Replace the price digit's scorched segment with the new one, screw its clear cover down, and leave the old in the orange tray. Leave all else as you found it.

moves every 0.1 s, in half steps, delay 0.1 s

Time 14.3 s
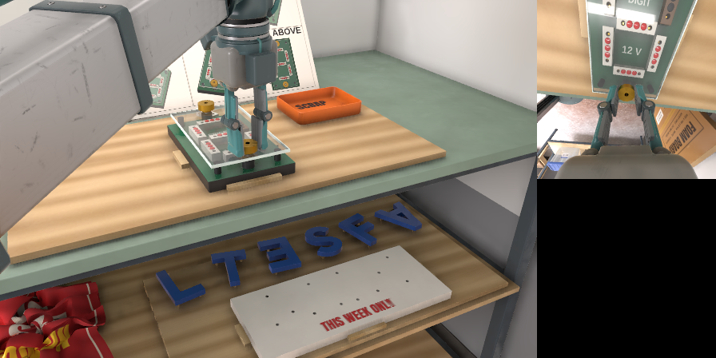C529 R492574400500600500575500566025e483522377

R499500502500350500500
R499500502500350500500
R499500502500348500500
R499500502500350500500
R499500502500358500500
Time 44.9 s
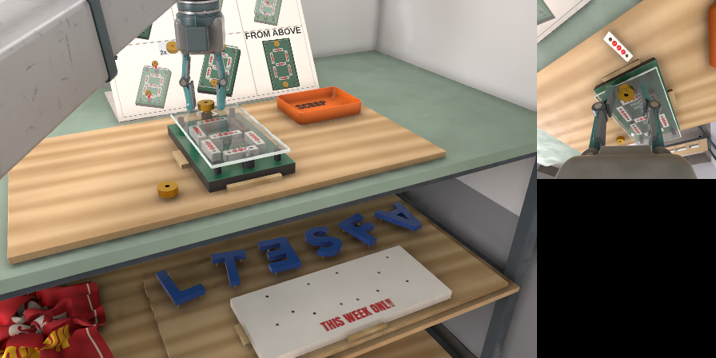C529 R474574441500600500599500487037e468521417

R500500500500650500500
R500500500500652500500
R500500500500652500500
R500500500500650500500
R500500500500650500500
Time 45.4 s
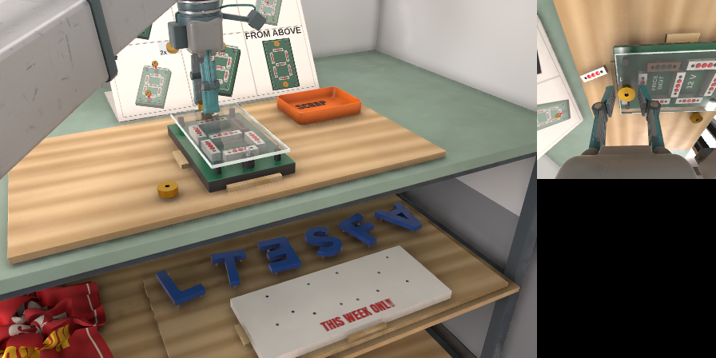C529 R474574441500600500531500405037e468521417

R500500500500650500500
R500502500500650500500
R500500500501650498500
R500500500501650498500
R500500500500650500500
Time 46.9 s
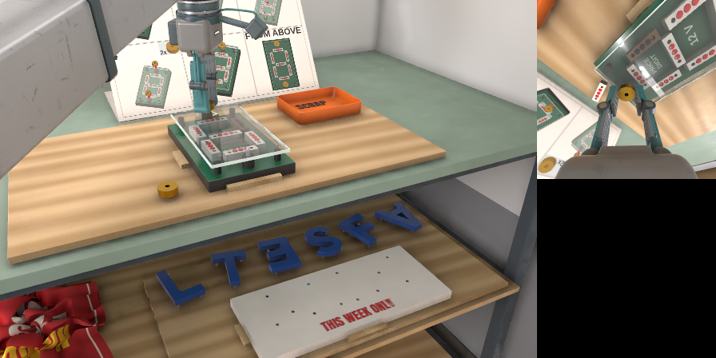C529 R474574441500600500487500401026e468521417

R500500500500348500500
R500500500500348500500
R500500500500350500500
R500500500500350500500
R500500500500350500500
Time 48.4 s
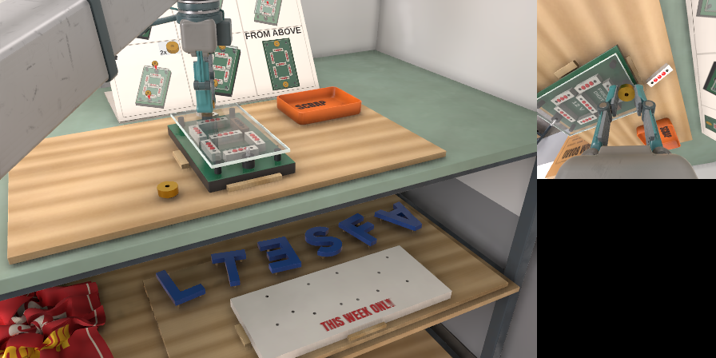C529 R474574441500600500491500600026e468521417

R500500500500350500500
R500500500500356500500
R500500500500398500500
R500500500500446500500
hold
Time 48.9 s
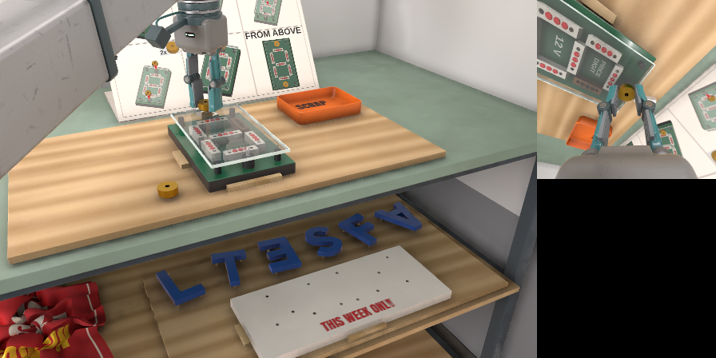C529 R474574441500600500413500549026e468521417

hold
hold
hold
R500500500500550500511
R500500500500600500500
R500500500500636500500
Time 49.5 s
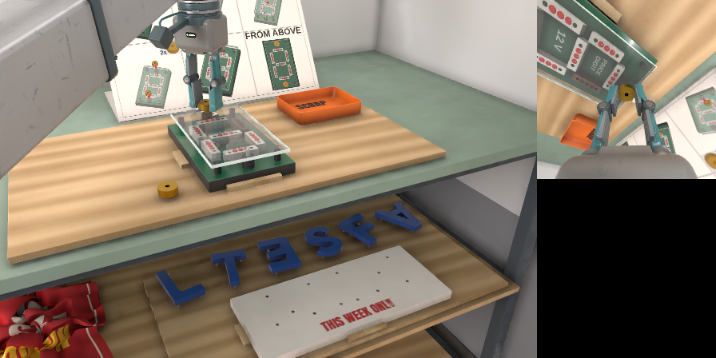C529 R474574441500600500414500551026e468521417

R500500500500646500500
R500500500500650500500
R500500500500650500500
R500500500500650500500
R500500500500650500500
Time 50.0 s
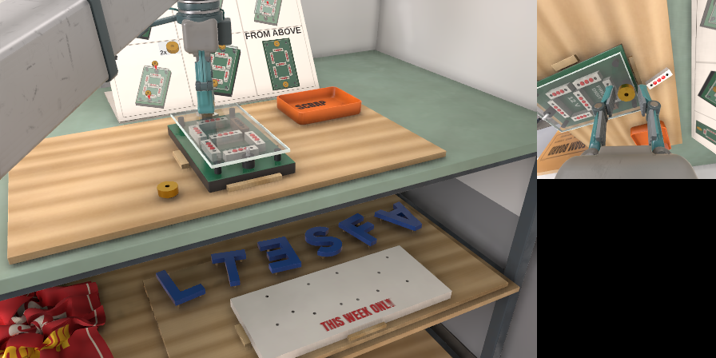C529 R474574441500600500502500600037e468521417

R500500500500650500500
R500500500500650500500
R500500500500650500500
R500500500500650500500
R500500500500652500500
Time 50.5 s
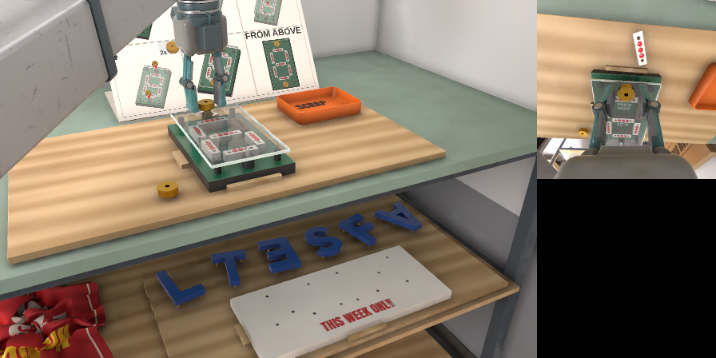C529 R474574441500600500591500542037e468521417

R500500500500652500500
R500500500500650500500
R500500500500650500500
R500500500500650500500
R500500500502650501500
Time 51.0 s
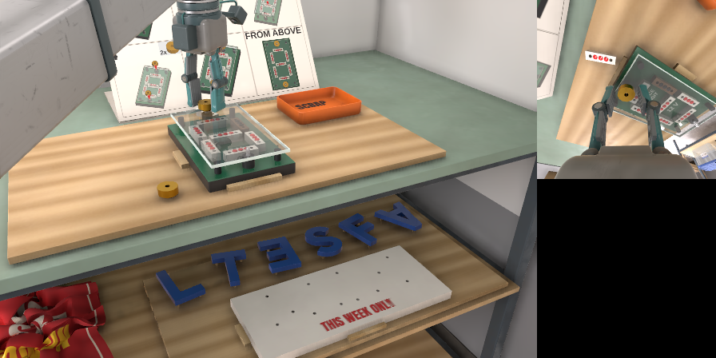C529 R474574441500600500577499436037e467521417

R500500500502650501500
R500500500502650501500
R500500500500650500500
R500500500500650500500
R500500500500650500500
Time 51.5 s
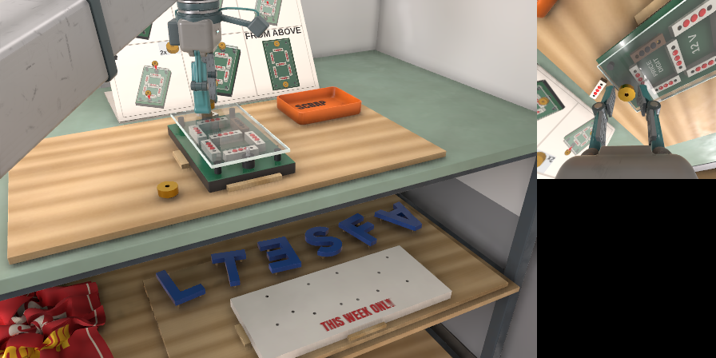C529 R474574441500600500476500403037e468521417

R500500500500650500500
R500500500500650500500
R500500500500634500483
R500500500500552500500
R500500500500456500500
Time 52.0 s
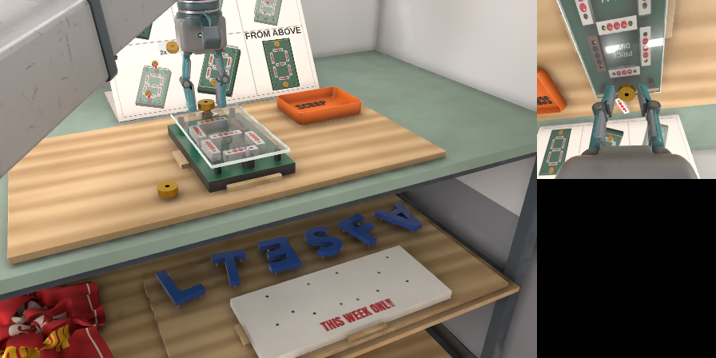C529 R474574441500600500403500477037e468521417

R500500500500386500500
R500500500500358500500
R500500500500352500500
R500500500500350500492
R500500500500350500500
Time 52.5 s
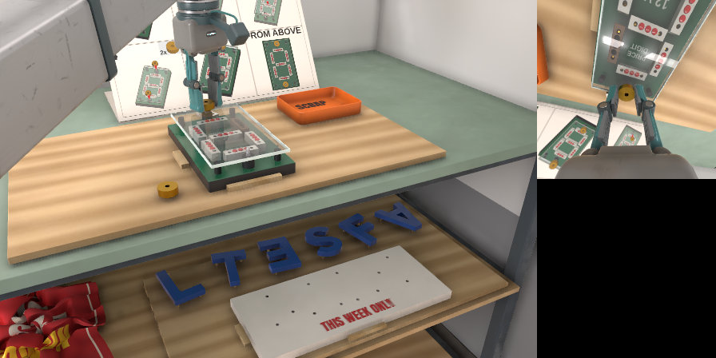C529 R474574441500600500437500423025e467521417

R500500500500350500500
R500500500500350500500
R500500500500350500500
R500500500500350500500
R500500500500350500500
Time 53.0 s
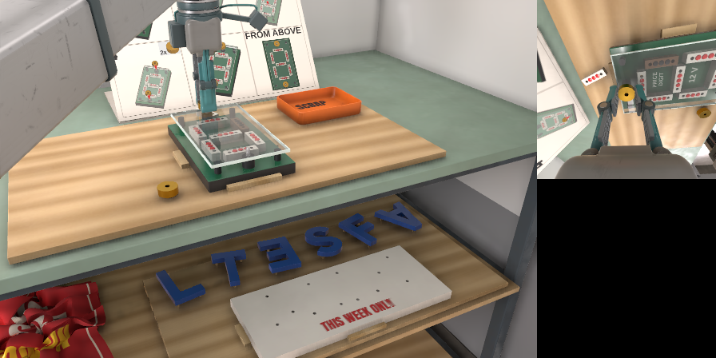C529 R474574441500600500542500409025e468521417

R500500500500350500500
R500500500500348500500
R500500500500348500500
R500500500500350500500
R500500500500350500500
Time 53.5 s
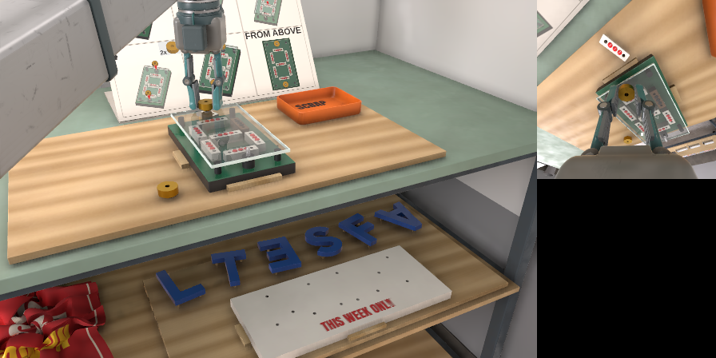C529 R474574441500600500600500498025e468521417

R500500500500350500500
R500500500500350500500
R500500500500350500500
R500500500500350500500
R500500500500348500500
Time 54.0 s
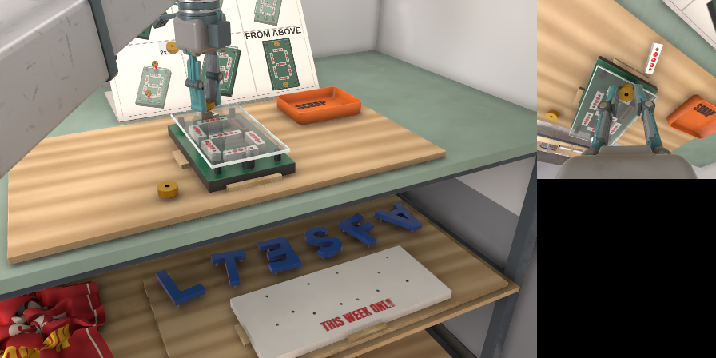C529 R474574441500600500545500589025e468521417

R500500500500348500500
R500500500500350500500
R500500500500350500500
R500500500500358500500
R500500500500398500500
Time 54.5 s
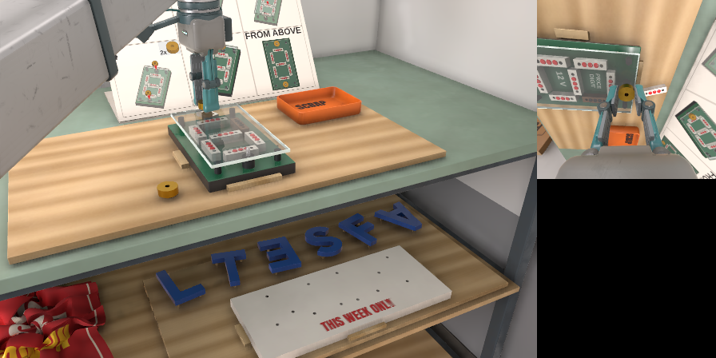C529 R474574441500600500439500580025e468521417

hold
hold
hold
hold
hold
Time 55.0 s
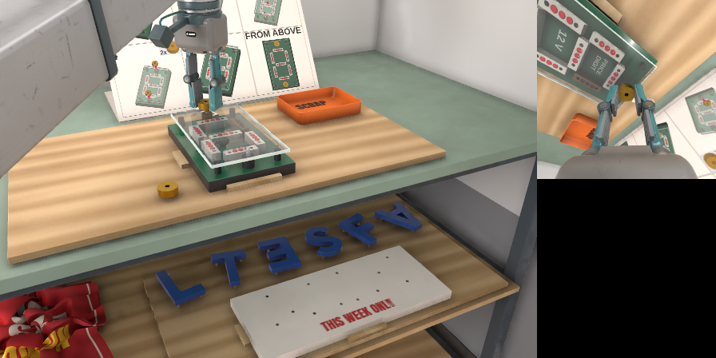C529 R474574441500600500411500546025e468521417

R500502500500548500512
R500502500500598500500
R500500500500636500500
R500500500500648500500
R500500500500650500500
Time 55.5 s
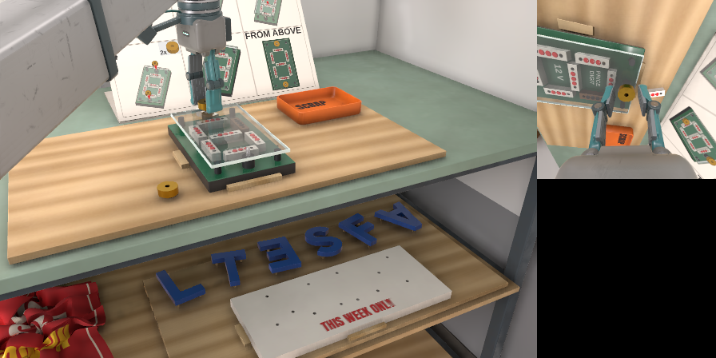C529 R474574441500600500440500580038e468521417

R500500500500650500500
R500500500500650500500
R500500500500650500500
R500500500500650500500
R500500500500650500500
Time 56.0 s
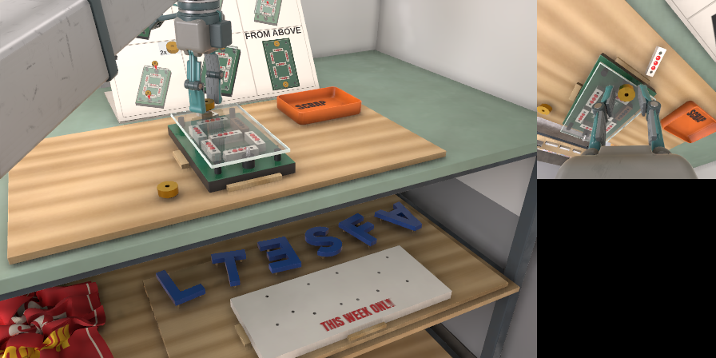C529 R474574441500600500545500589037e468521417

R500500500500650500500
R500500500500650500500
R500500500500650500500
R500500500500650500500
R500500500500650500500
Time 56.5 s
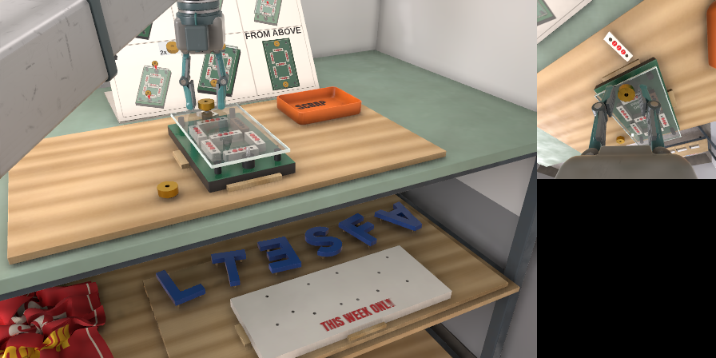C529 R474574441500600500599500487037e468521417

R500500500499650502500
R500500500499652502500
R500500500500652500500
R500500500500650500500
R500500500500650500500
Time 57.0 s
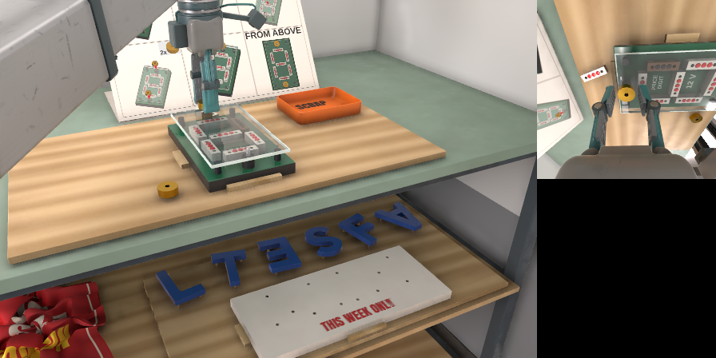C529 R474574441500600500541500409037e468521417

R500500500500650500500
R500500500500650500500
R500500500500650500500
R500500500500650500500
R500500500500650500500
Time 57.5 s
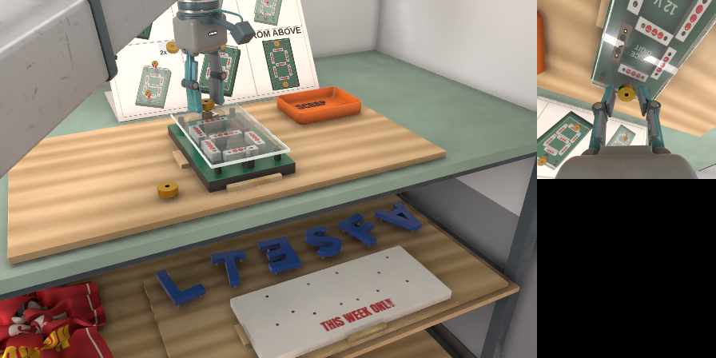C529 R474574441500600500428500431037e468521417

R500500500500634500482
R500500500500552500500
R500500500500456500500
R500500500500386500500
R500500500500360500500
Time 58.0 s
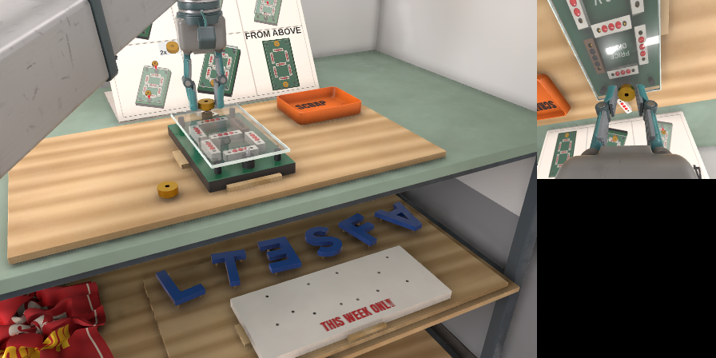C529 R474574441500600500406500466027e468521417

R500500500500352500500
R500500500500350500500
R500500500500350500500
R500500500500350500490
R500500500500350500500
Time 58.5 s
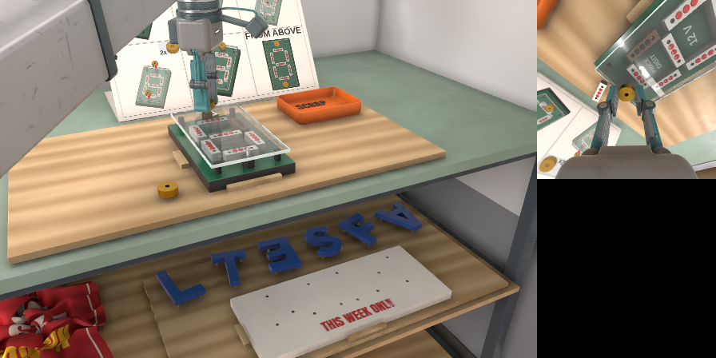C529 R474574441500600500487500401026e468521417

R500500500500348500500
R500500500500348500500
R500500500500350500500
R500500500500350500500
R500500500500350500500
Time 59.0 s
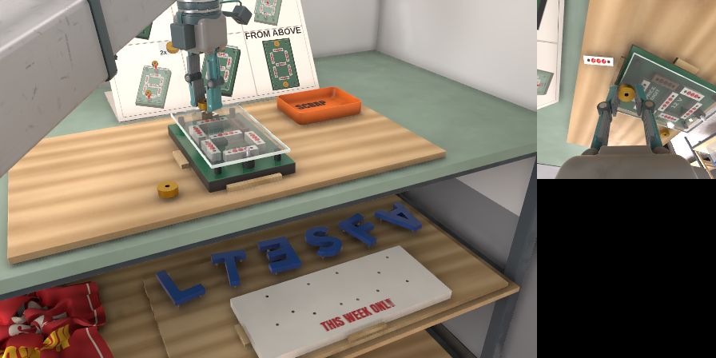C529 R474574441500600500577500436026e468521417

R500500500500350500500
R500500500500350500500
R500500500500350500500
R500500500500348500500
R500500500500348500500
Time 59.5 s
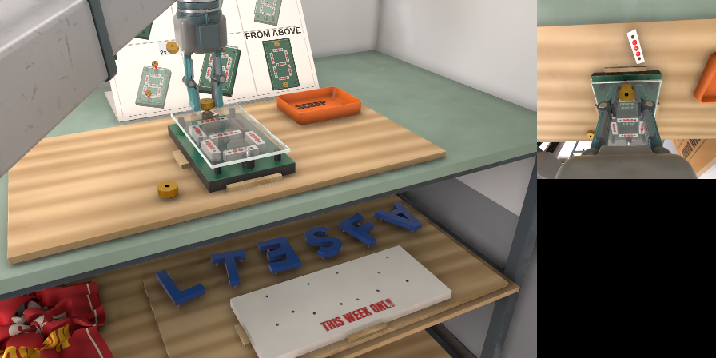C529 R474574441500600500591500541026e468521417

R500500500500350500500
R500500500500350500500
R500500500500350500500
R500500500500350500500
R500500500500350500500
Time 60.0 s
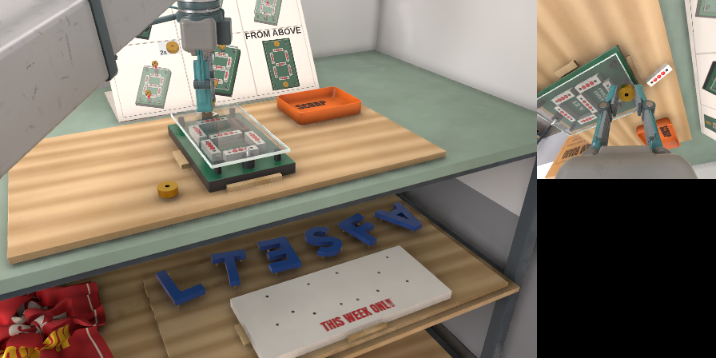C529 R474574441500600500502500600026e468521417

R500500500500350500500
R500500500500356500500
R500500500500398500500
hold
R500500500501482498500
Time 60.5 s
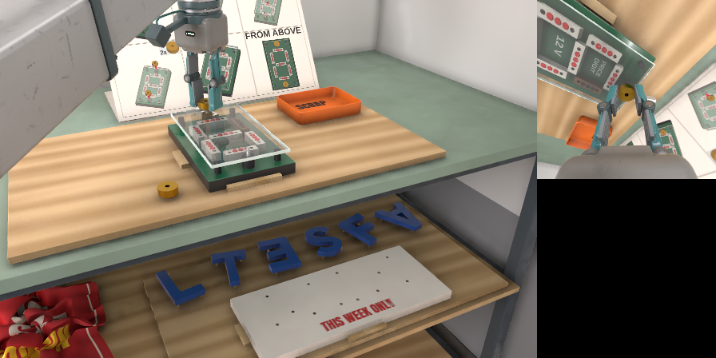C529 R474574441500600500413500549026e468521417

hold
hold
hold
R500500500500550500511
R500500500500600500500
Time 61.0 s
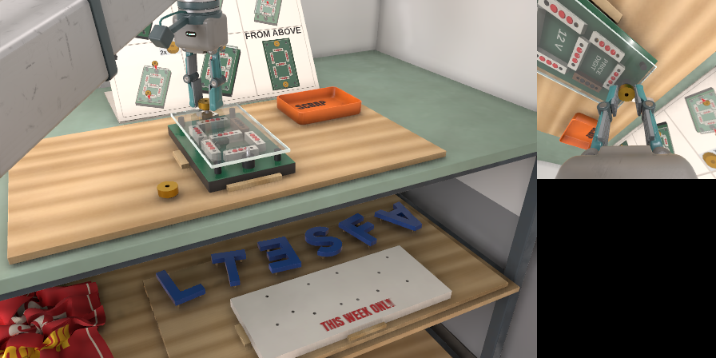C529 R474574441500600500412500547026e468521417

R500500500500636500500
R500500500500646500500
R500500500500650500500
R500500500500650500500
R500500500500650500500
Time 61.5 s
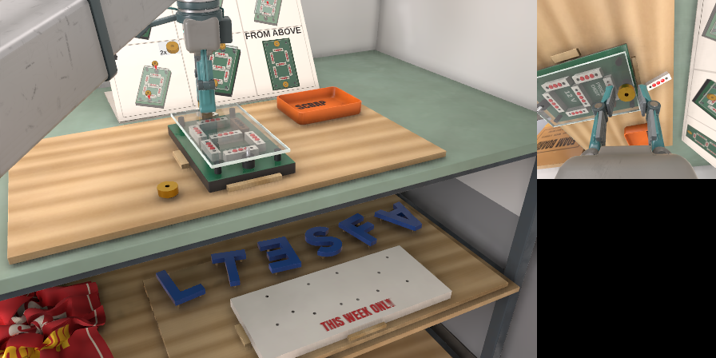C529 R474574441500600500491500600037e468521417

R498500499500650500500
R498500499499650502500
R500500500499650502500
R500500500500650500500
R500500500500650500500
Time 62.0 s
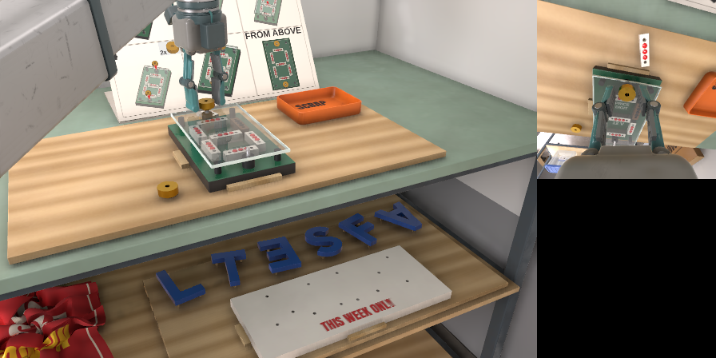C529 R474574441500600500586500551037e468521417

R500500500500650500500
R500500500500650500500
R500500500500652500500
R500500500500652500500
R500500500500650500500
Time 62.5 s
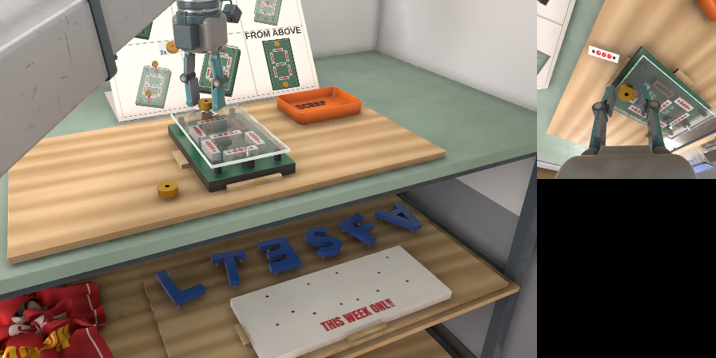C529 R473574441500600500583500445037e467521417

R500500500500650500500
R500500500500650500500
R500500500500650500500
R500500500500650500500
R500500500500650500500
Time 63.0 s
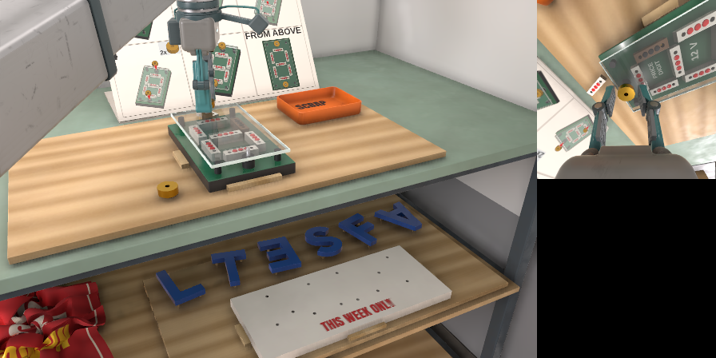C529 R473574441500600500487500401037e467521417

R500500500500650500500
R500500500500634500483
R500500500500552500500
R500500500500456500500
R500500500500386500500
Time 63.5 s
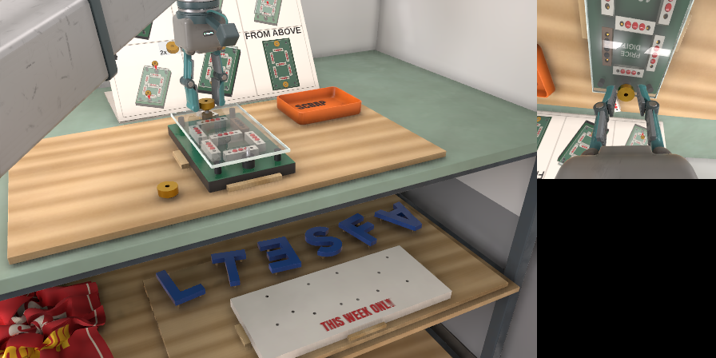C529 R473574441500600500417500444034e468521417

R500500500500358500500
R500500500500352500500
R500500500500350500500
R500500500500350500490
R500500500500350500500
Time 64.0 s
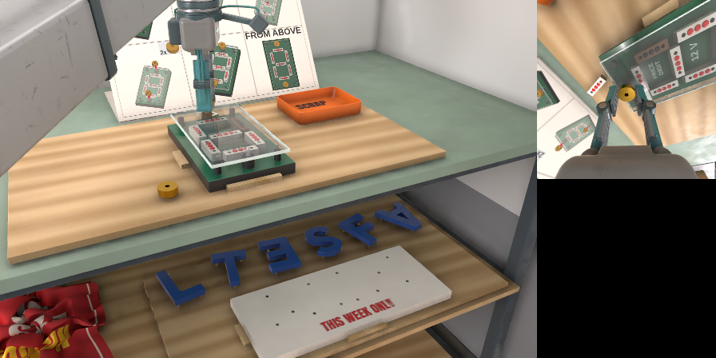C529 R474573441500600500509500400027e468521417

R500500500500350500500
R500500500500350500500
R500500500500348500500
R500500500500348500500
R500500500500350500500
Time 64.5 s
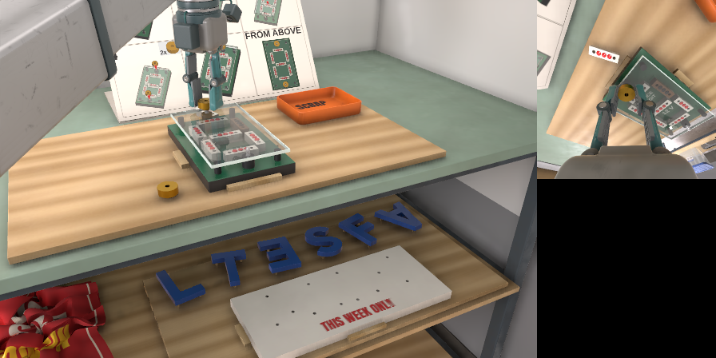C529 R474573441500600500594500465027e467520417

R500500500500350500500
R500500500500350500500
R500500500500350500500
R500500500500350500500
R500500500500350500500
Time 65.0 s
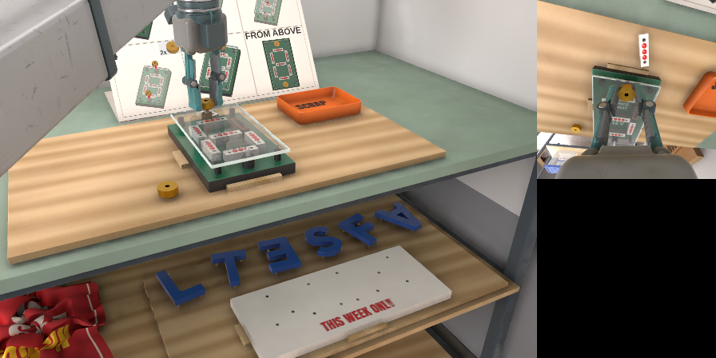C529 R474573441500600500572500569027e468520417

R500500500500348500500
R500500500500348500500
R500498500500350500500
R500498500500350500500
R500498500500350500500
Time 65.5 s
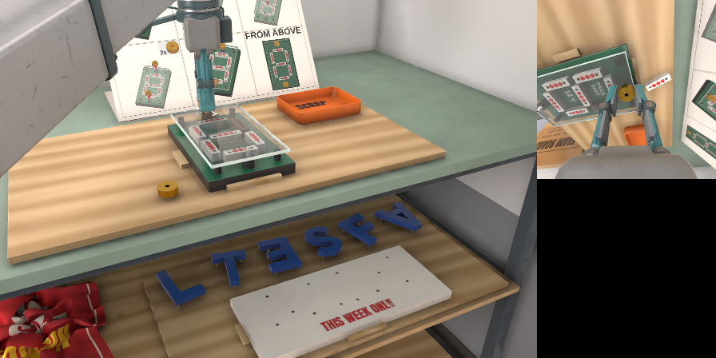C529 R474573441500600500480500598027e468520417

R500498500500358500500
R500498500500400500500
R500498500500446500500
R500500500
hold
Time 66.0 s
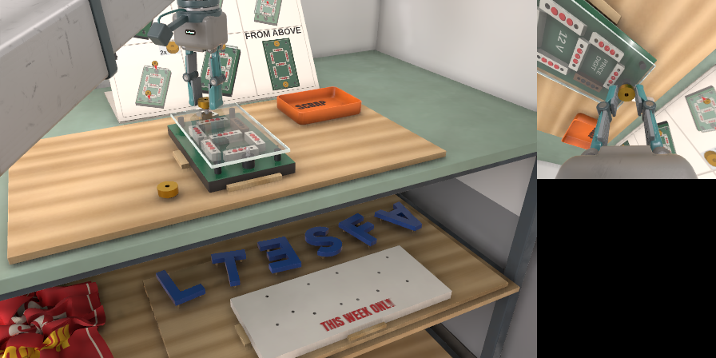C529 R474573441500600500411500546027e468520417

hold
hold
R500490500
R498480499500504500500
R485468493500524500500
R471462486500552500500
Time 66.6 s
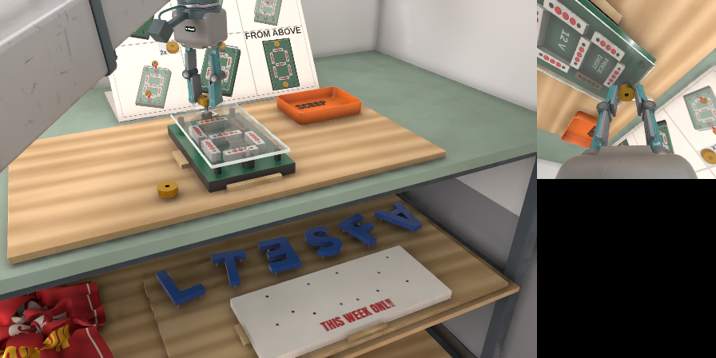C529 R473571441500600500411500547027e468519417

R451468477500586500500
R436480472500612500500
R427492468500628500500
R425498467500634500500
R424502464500636500500
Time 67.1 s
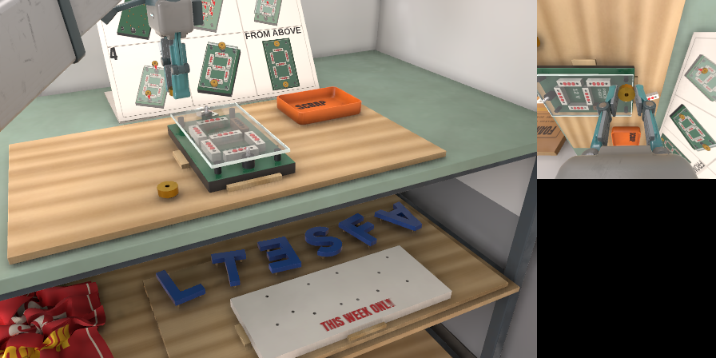C529 R463566437500600500455500589027e458514413

R427510466500632500500
R438536471500612500500
R453564478500586500500
R473582487499552502500
R487582494
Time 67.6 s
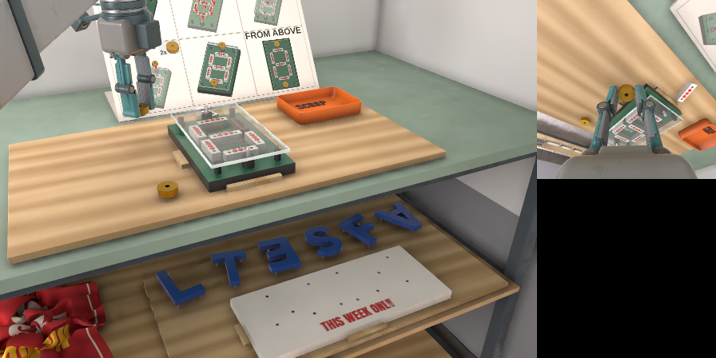C529 R448573430500600500545500589027e445519406

R496562498
R500540500500502500516
R500518500
hold
R500502500
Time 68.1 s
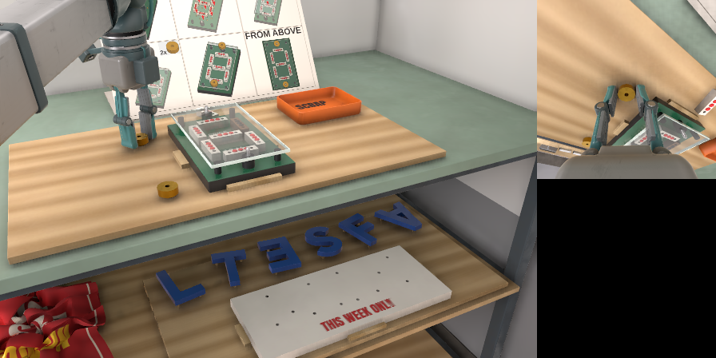C529 R447584429500600500551500586037e444530405

hold
hold
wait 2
R500490500
R500476500
R500448500
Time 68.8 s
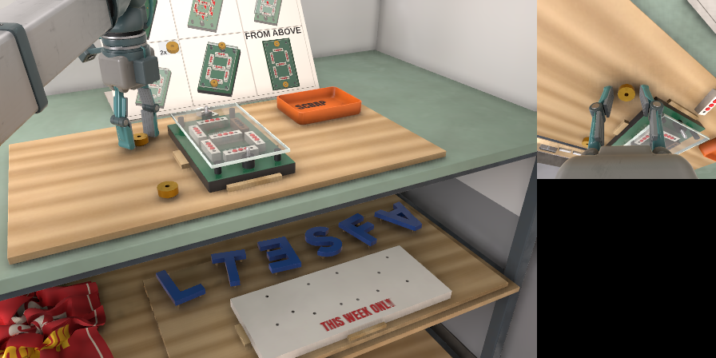C529 R447583429500600500551500586043e444530405

R504422497502506501470
R516414485510530507500
R531422471520560514500
R548444454528590524500
R557464443532608535500
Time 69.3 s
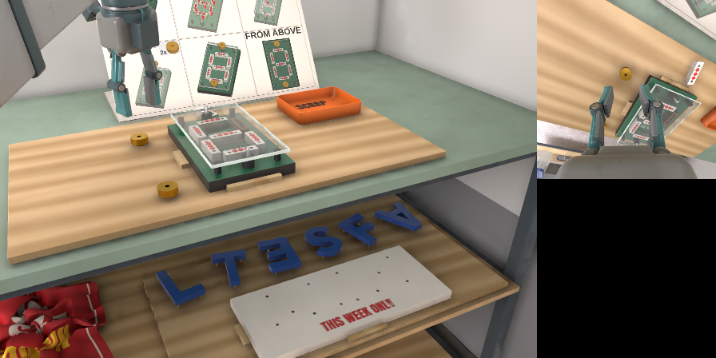C529 R450568426496600508568497573043e447517400

R565480437532618546500
R566488434530620554500
R568494435528618564500
R572496432528612573500
R574500431528600582500
